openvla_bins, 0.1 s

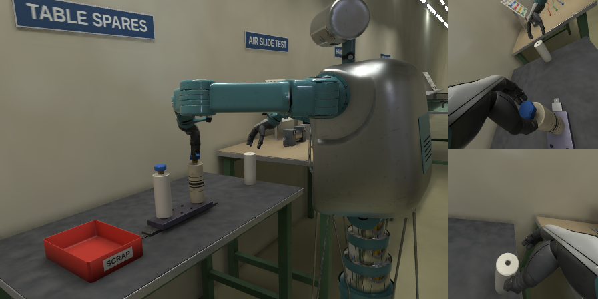R 141 -23 1597, -36 93 0, -39 -15 91, 80, tips 15 -1 124, 21 94 125, 4 94 125. L -108 20 1259, 4 98 19, -4 19 -98, 46, tips 15 -16 124, 21 -77 126, 4 -77 125. Camera 472, -5 -98 -19

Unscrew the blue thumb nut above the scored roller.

128 128 128 128 128 128 212 128 128 128 128 128 128 128 128 128 128 129 127 130 165 135 122 128 128 128 128 128 128 128 128 128
